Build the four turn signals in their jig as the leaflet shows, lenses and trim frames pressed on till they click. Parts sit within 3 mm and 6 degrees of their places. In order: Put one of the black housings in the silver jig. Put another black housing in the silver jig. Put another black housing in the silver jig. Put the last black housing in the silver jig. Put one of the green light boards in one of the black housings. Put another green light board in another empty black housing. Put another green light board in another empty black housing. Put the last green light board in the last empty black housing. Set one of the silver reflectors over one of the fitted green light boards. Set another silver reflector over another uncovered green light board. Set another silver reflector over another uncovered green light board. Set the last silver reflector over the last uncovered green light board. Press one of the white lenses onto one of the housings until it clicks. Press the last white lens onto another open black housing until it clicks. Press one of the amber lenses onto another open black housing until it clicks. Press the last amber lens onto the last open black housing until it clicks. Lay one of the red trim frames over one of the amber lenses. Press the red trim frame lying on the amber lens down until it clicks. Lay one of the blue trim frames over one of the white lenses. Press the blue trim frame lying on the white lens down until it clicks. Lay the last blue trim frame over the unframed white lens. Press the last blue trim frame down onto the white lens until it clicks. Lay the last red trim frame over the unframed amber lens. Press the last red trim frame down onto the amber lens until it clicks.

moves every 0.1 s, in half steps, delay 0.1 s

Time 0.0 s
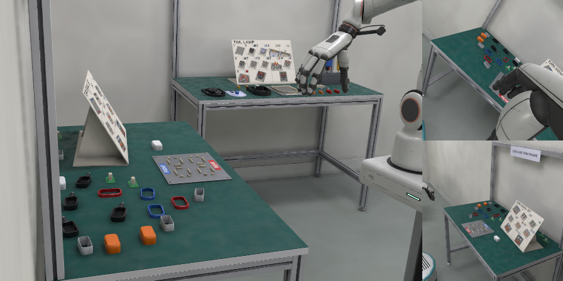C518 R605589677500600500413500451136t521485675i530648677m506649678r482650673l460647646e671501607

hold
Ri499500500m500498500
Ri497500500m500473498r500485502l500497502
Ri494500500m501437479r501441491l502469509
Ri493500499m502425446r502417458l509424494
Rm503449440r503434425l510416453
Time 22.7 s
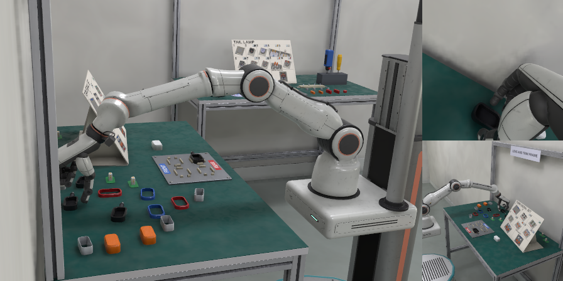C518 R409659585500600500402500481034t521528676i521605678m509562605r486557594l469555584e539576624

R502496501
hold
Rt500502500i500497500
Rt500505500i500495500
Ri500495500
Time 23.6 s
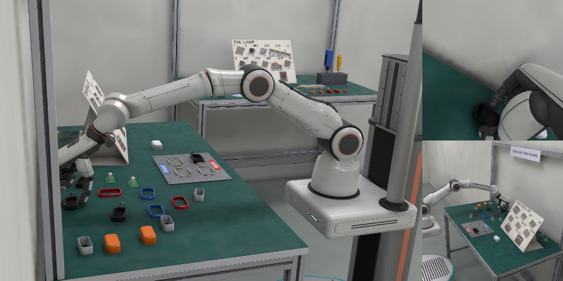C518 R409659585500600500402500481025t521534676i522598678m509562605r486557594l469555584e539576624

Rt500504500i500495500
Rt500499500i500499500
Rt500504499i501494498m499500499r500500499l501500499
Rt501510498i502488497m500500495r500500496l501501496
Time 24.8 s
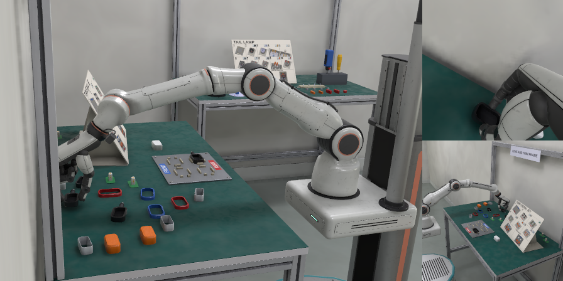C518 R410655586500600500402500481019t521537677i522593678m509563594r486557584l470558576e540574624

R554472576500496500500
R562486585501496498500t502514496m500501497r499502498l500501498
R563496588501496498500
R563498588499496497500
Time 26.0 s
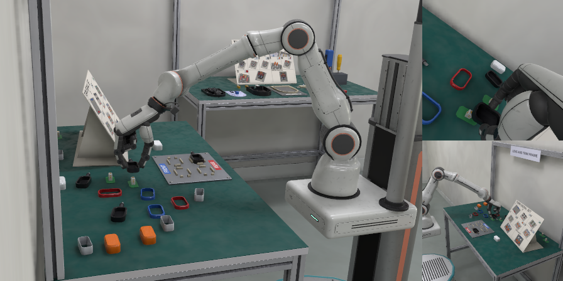C518 R447649640498600500403498474020t522537676i522592678m509564589r486561579l469560572e572543646

R562500590502496497500
R563498588500496496500
R563498588499496497500
R561500587501496498500
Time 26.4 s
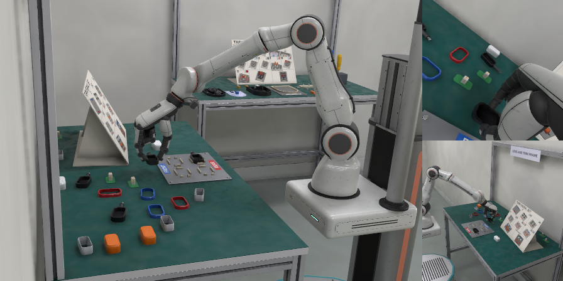C518 R460649659499600500404499471020t522537676i522592678m509564589r486561579l469560572e581540651

R559502583501496498500
R554504576499496497500
R541514557
R527522538
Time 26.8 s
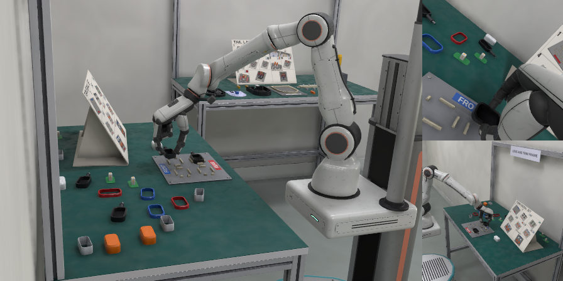C518 R472650677498600500405498469020t522537676i522592678m509564589r486561579l469560572e587538655

R514518517
R504506505
hold
hold
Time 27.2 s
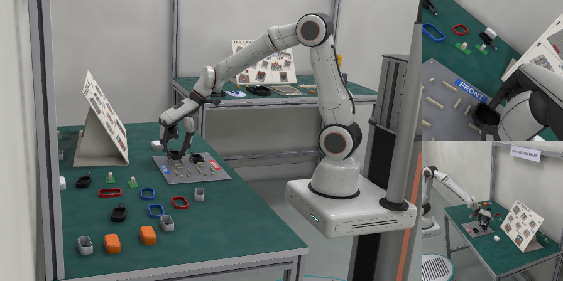C518 R476653682499600500405499468020t522537676i522592678m509564589r486561579l469560572e586539657

hold
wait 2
R501500498
hold
hold
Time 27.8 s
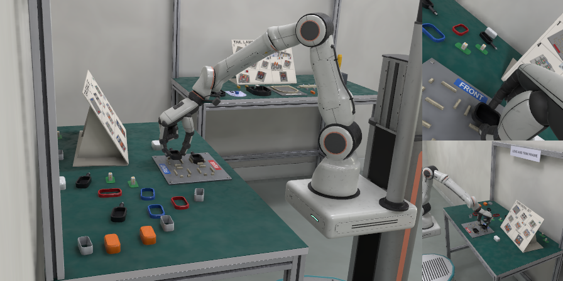C518 R476653682499600500405499468020t522537676i522592678m509564589r486561579l469560572e586539657

hold
R502502497503500502500
R503508495505500503500
R503512495
R501514498
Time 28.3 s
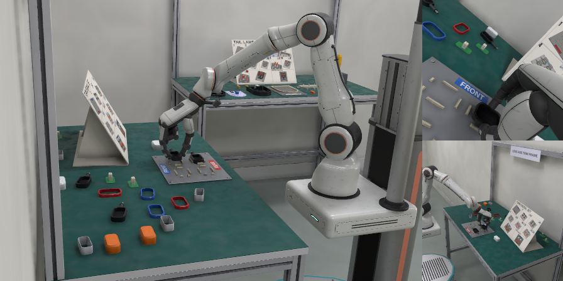C518 R476654681499600502405499468020t522537676i522592678m509564589r486561579l469560572e586539656

R500514500
R501512498
R503506499
hold
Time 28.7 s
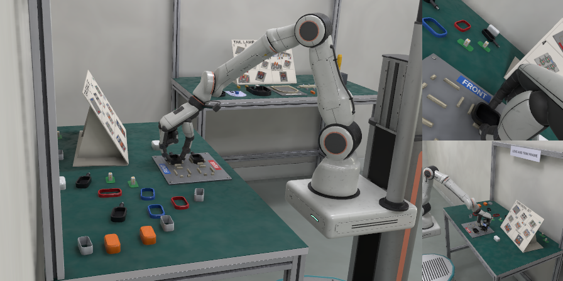C518 R476657681498600502405499468020t522537676i522592678m509564589r486561579l469560572e585539657

hold
hold
R500502500t501507499i501493499
Rt500499500i500499500
Ri500501500
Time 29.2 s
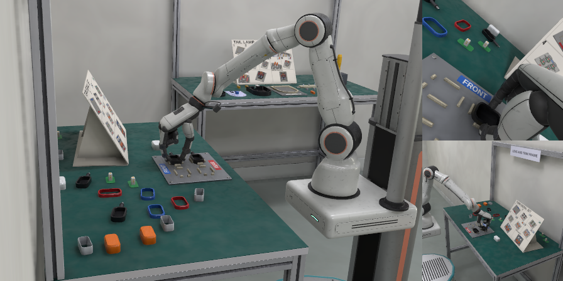C518 R476658681498600502405499468021t522536676i522593678m509564589r486561579l469560572e585539657

R503502499t500499500i500502500
Rt500499500i500502500
Rt500498500i500503500
R500498500t500494500i500507500m500499506r500498505l501498505
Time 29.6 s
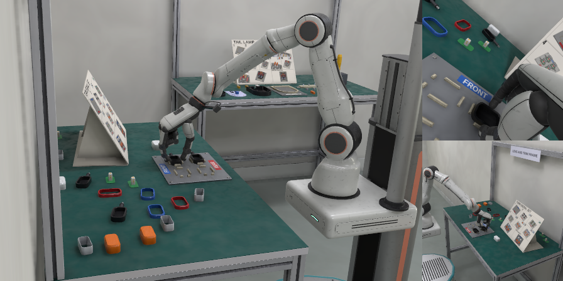C518 R476658681498600502405499468024t522534676i522595678m509564589r486561579l469560572e585539657

R500490500t500494500i500508500m500499508l500498504
R497470496500502500500t500497500i500505500m499500508r500496506l501497508
R488454489500504500500t500501500i500501500m499500509r500498507l500499505
R460458469500506500500i500499500m500499508r500499506l500500504
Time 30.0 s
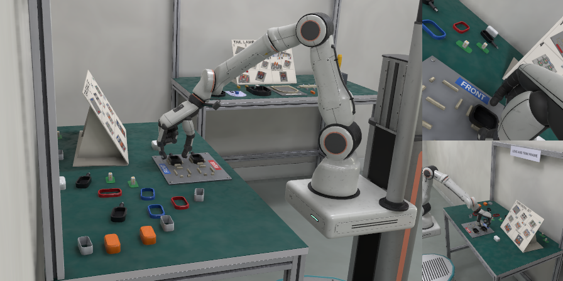C518 R475654681498600502405499469033t522529676i522603678m509563598r486557586l469556579e586539656

R433472447501510498500m500499505r500501505l501500502
R420488435501512498500m500500503r500500503l501500502
R414496432500512500500r500500503l501500502
R413498433499512502500l500500502
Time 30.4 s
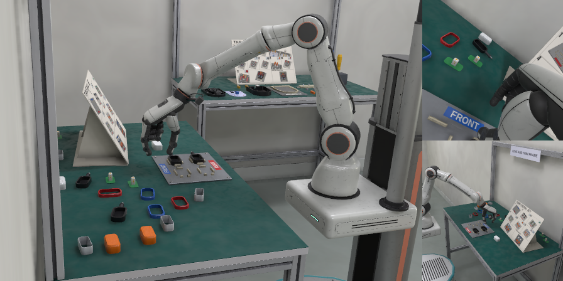C518 R461649669500600502403501477030t522531676i522603678m509561605r486557592l470556582e582540653

R411498430499512502500l500499502
R413498431500512504500
R413498431500512504500
R413498431500512504500
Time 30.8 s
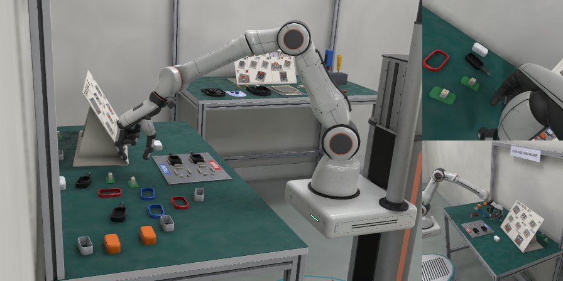C518 R442649655501600501401501486030t522531676i522603678m509562605r486557594l469555585e570545650

R413498431499512502500
R414498432499512502500
R413500431500512504500
R416502433500512504500
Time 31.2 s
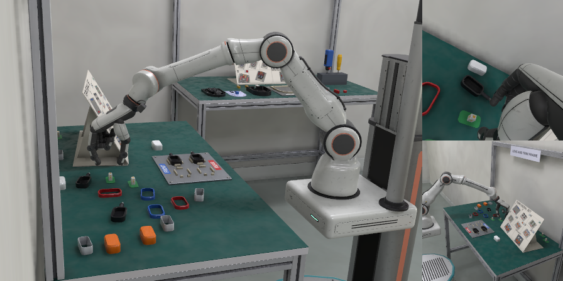C518 R423649639501600501400501495030t522531676i522603678m509562605r486557594l469555585e556554645

R422504438500512504500
R442514456500508504500
R466524474501504503500
R485518489
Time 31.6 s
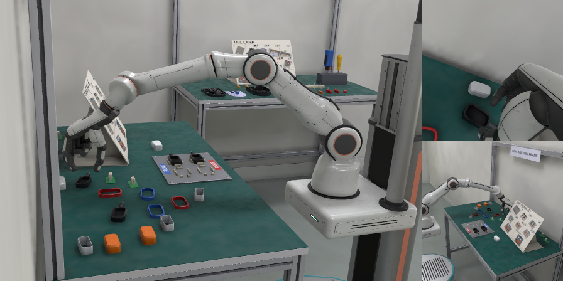C518 R408651628501600500400501502030t522531676i522603678m509562605r486557594l469555585e543567639

hold
R502496501
R502498501499500502500
hold
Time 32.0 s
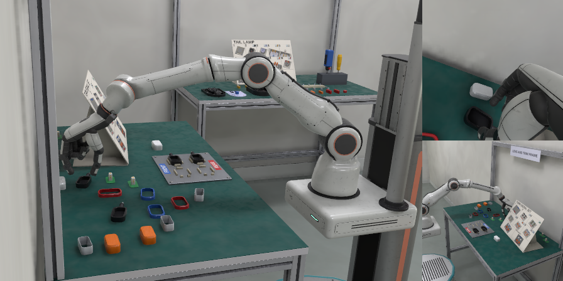C518 R407653627500600500400500502030t522531676i522603678m509562605r486557594l469555585e542570638

hold
R506502497
R509508491500498500500
R508510490
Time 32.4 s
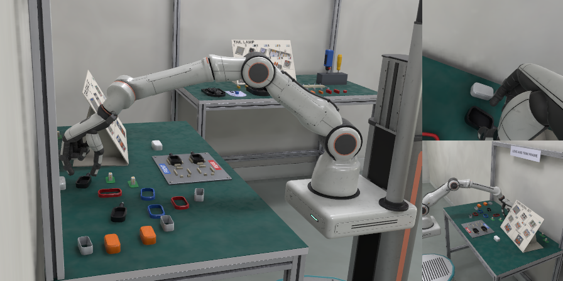C518 R407654626500600500400500502030t522531676i522603678m509562605r486557594l469555585e542569638

R506510494
R504518497
R503526499
R503520499
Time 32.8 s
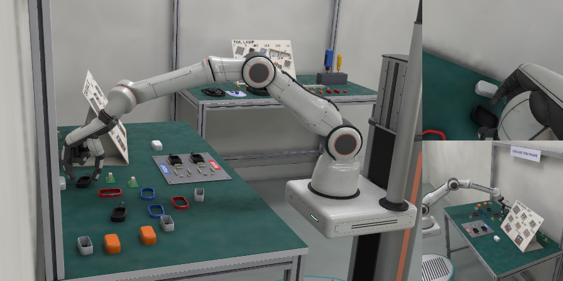C518 R408657625500600500400500502030t522531676i522603678m509562605r486557594l469555585e542569638

hold
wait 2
Rt500502500i500497500
Rt500504500i500495500
hold
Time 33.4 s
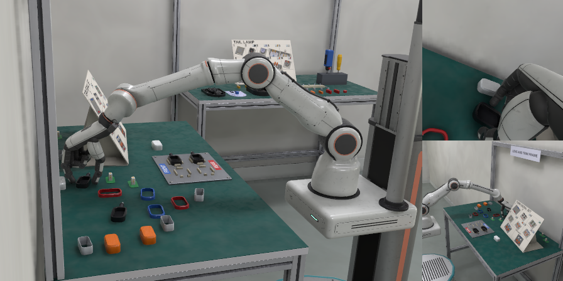C518 R408659625500600500400500502030t522531676i522602678m509562605r486557594l469555585e541570638

Rt499503501i499495500
Rt499503501i499495500
Rt500504500i500495500
Rt500506500i500494500
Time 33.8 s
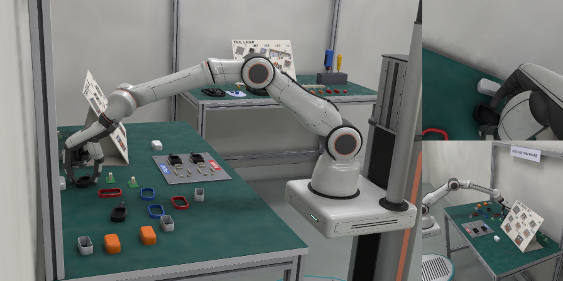C518 R408659625500600500400500502022t521535677i521596678m509562605r486557594l469555585e541570638

Rt500503499i500496499
Rt501508498i501491498m500500497r500501497l501500498
Rt501514496i502486496m500499495r500500496l501501496
Rt501516496i502485496r500500496
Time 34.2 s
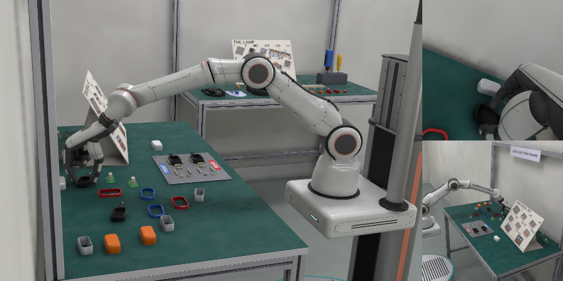C518 R408659625500600500400500502019t521537677i521594678m509562604r486557592l470556583e541570638

Rt501516496i502484496m500500495r500500496l501501496
R502494501m500500495r500500496l501501497
R503480502500502500500m500500496r500500496l501501497
R507464504500508500500m500500496r500501496l500501497
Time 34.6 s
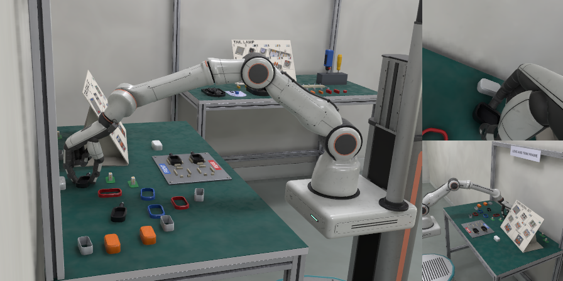C518 R408659625500600500400500502018t521538676i521594678m509561597r486557587l470557578e541570638

R515460506500520500500m500500496r499501496l500501497
R523466508500532500500m500500496r499501496l500501497
R531478510500538500500m500501496r499501497l500501497
R534484512502538501500
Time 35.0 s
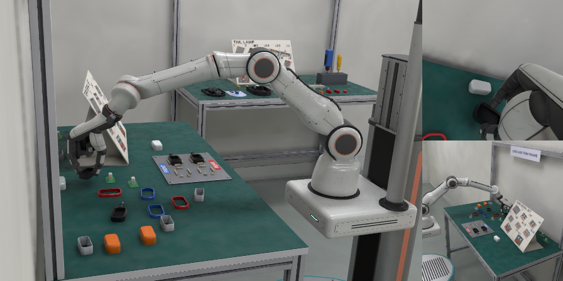C518 R412652627500600499402500520018t521538676i521594678m509561592r486558582l469559574e545565637

R538488514503538499500m500502498r500502498l500501498
R538490514503538499500
R538494514501538498500
R538496514502538497500
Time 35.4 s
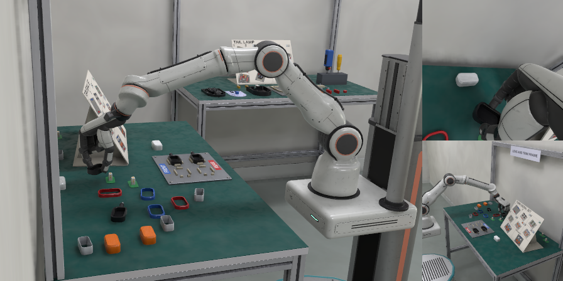C518 R419649630499600499412499547019t521538676i521594678m509564589r486560580l469560572e550560634

R538498514502536497500
R540498515503538499500
R540498515503538499500
R540500515502538497500
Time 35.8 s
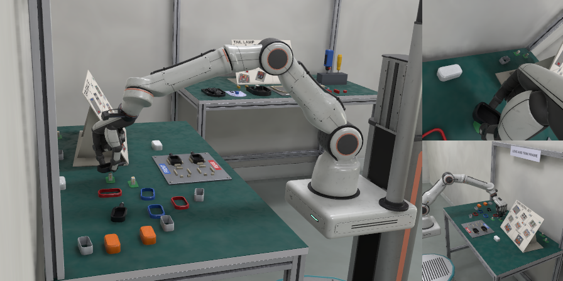C518 R427649633499600499428500570019t521538676i521594678m509564589r486560580l469560572e553557633

R538500514502538497500
R538500514501538498500
R540500515501538498500
R540498515502538497500
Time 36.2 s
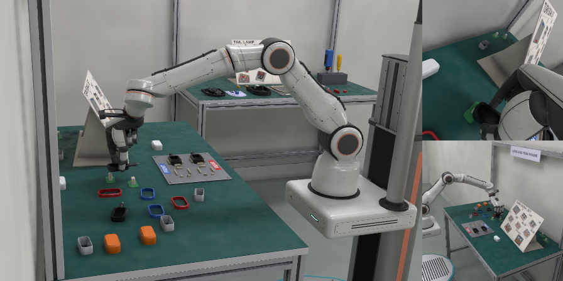C518 R435649636499600499451500587019t521538676i521594678m509564589r486560580l469560572e554557631

R538498514502538497500
R538500514501538498500
R540502515499538497500
R540500515499536497500
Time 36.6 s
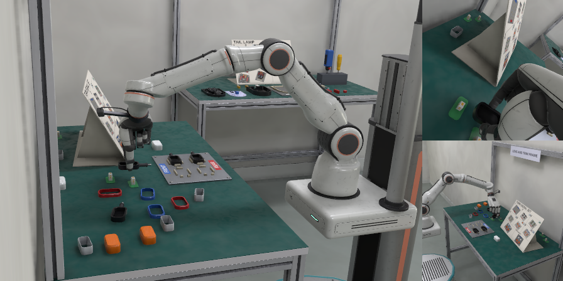C518 R443649639499600499477500597019t521538676i521594678m509564589r486560580l469560572e554557630

R539500517501538498500
R540500515501538498500
R538500514500538496500
R539500517500538496500
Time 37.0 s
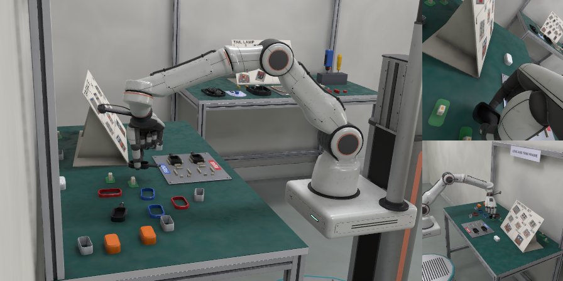C518 R451649643499600499505501600019t521538676i521594678m509564589r486560580l469560572e553558631

R539500517501538498500
R540500515501538498500
R540500515499538497500
R539500517499538497500
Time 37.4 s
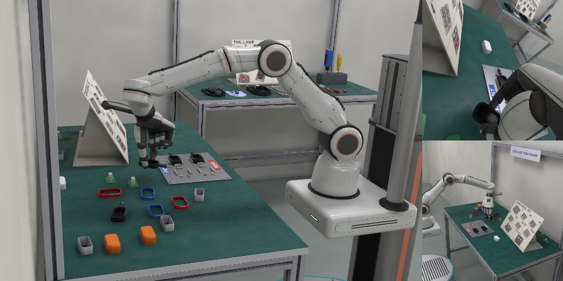C518 R459649646499600500533501594019t521538676i521594678m509564589r486560580l469560572e552559632

R540500515499538497500
R538500514499538497500
R540500515501538498500
R540500515501538498500
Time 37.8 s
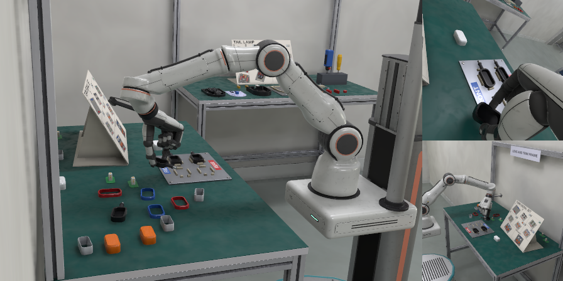C518 R467649650499600499558501581019t521538676i521594678m509564589r486560580l469560572e551559634

R539500517498538499500
R539500517498538499500
R540500515499538497500
R538500514499538497500
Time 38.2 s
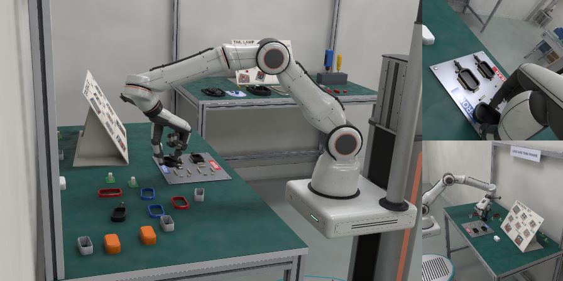C518 R475649653499600499579501561019t521538676i521594678m509564589r486560580l469560572e552558637

R537502516498538499500
R537506516500536500500
R534514512501528498500
R526518510499518497500
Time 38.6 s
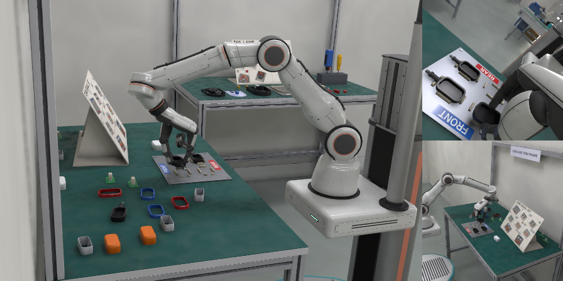C518 R482651656498600500593502537019t521538676i521594678m509564589r486560580l469560572e553557641

R515512506498510499500
hold
hold
hold
R501506498
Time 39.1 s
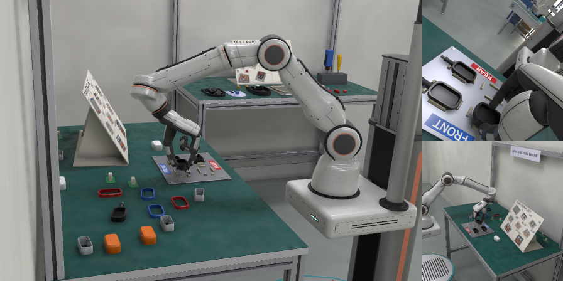C518 R485653657499600499595501531019t521538676i521594678m509564589r486560580l469560572e553556643

R502512497499500497500
R502514497
R501514498
R503514499
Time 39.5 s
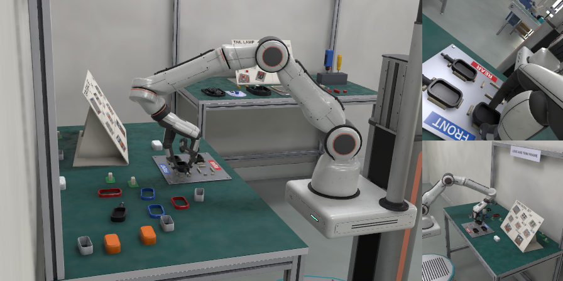C518 R485655657501600499595500531019t521538676i521594678m509564589r486560580l469560572e552558643

R502512501
R502506501
R502502501
hold
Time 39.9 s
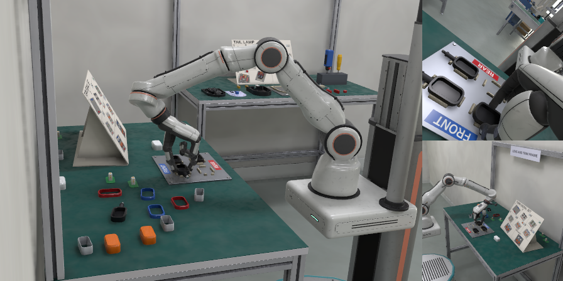C518 R485658657501600499595500531019t521538676i521594678m509564589r486560580l469560572e551558643

hold
R502504501t500507499i501492498
Rt500499500i500499500
Ri500501500
Rt500499499i500502500
Rt500499500i500503500
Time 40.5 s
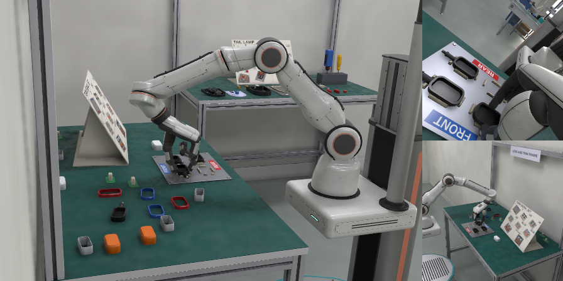C518 R485658657501600499595499531022t521536677i521594678m509564589r486560580l469560572e551558643

Rt500498500i500503500
R502498501t500492500i500510500m500499506r500500504l501498504
R502490501499498502500t501490500i501510500m500498510r500498505l500498504
R501474498499496502500t501494500m500498510r500496506l501497508
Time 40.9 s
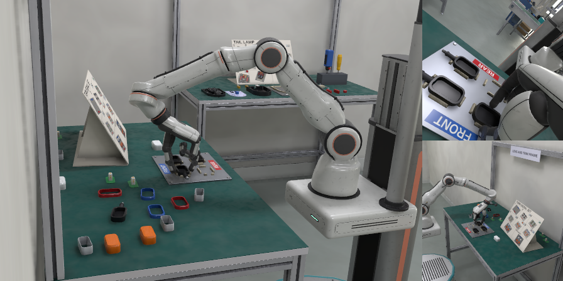C518 R485658657501600499595500531028t521532676i521600678m509563591r486560581l469559573e551558643

R499460493500490500500t500499500i500501500m499500508r500498507l500499505
R494462483500478500500t500502500i500498500m499500506r500500506l500500504
R488474473500470500500r500501505l500500502
R486484467502466501500m500500502r500500503l501500502
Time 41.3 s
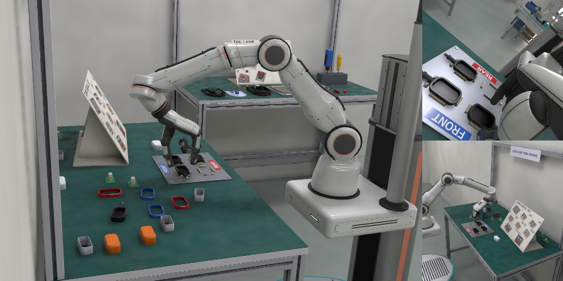C518 R484651655500600498592500540035t521527676i522606678m509561603r486557590l469557581e554556641

R485490466502464501500r500500503l501500502
R484492463500462500500l501500502
R484496463500464500500l500499501
R484498463502466501500l500499501
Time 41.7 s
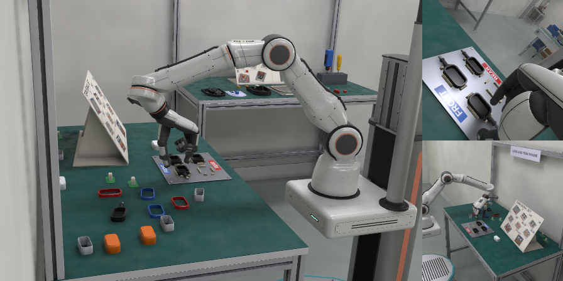C518 R481649647501600499578500563034t522528676i522605678m509561605r486557594l470557583e555555636

R484498463502464501500
R484498463499464502500
R484498463499464502500
R484498463500464500500
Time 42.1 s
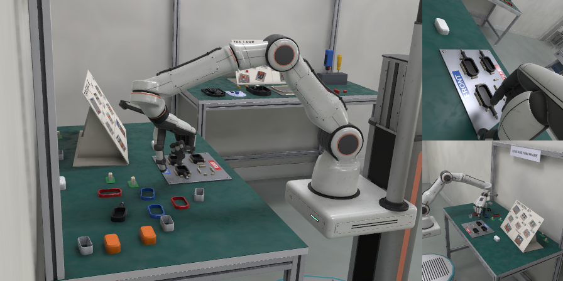C518 R477649639501600500558500582034t521528676i522605678m509561605r486557594l469556584e557554631

R484498463500464500500
R484498463499464502500
R484498463499464502500
R484498463499464502500
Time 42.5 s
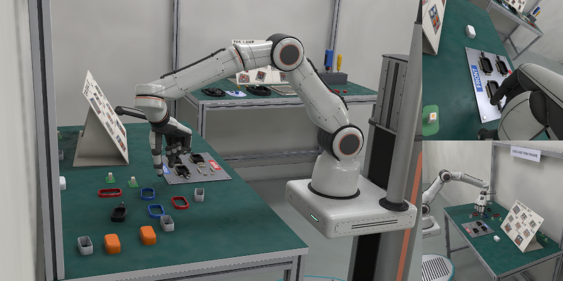C518 R473649631501600500533499594034t522528676i522605678m509561605r486557594l469556584e560553627

R484498463499466502500
R484498463499464502500
R484498463499464502500
R485498464499466502500
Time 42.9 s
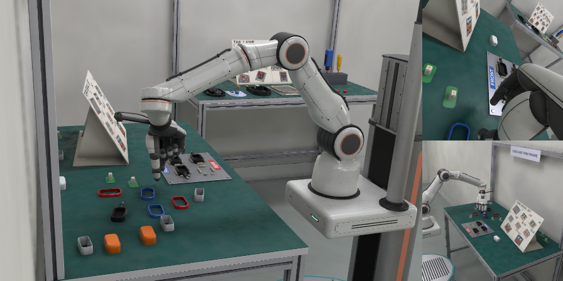C518 R469649623501600500506500600034t522528676i522605678m509561605r486557594l469556584e562552624

R484498463499464502500
R485498466499464502500
R485498466499464502500
R484498463499464502500
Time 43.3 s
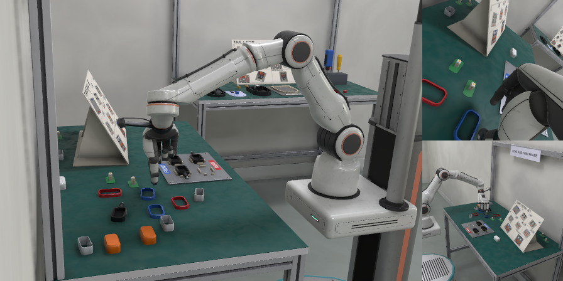C518 R465649615501600501479499598034t522528676i522605678m509561605r486557594l469556584e565550622

R484498463497464501500
R484498463497464501500
R485498466499464502500
R485498466499466502500
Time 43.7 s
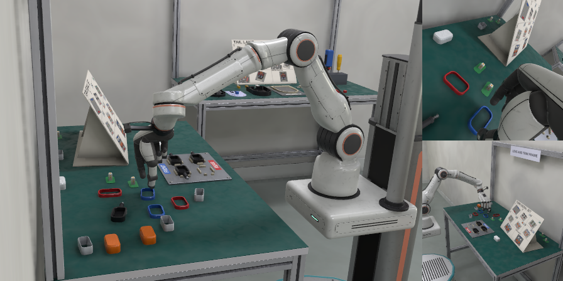C518 R461649606501600501453500588034t522528676i522605678m509561605r486557594l469556584e568549621

R483498465499466502500
R483498465497464501500
R484498463497464501500
R483496465499464502500
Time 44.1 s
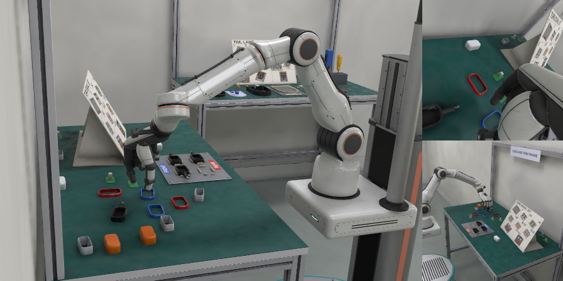C518 R457649598501600501431500573034t522528676i522605678m509561605r486557594l469556584e569548621

R483496465499464502500
R483498465497464501500
R485498466497464501500
R484498468497464501500
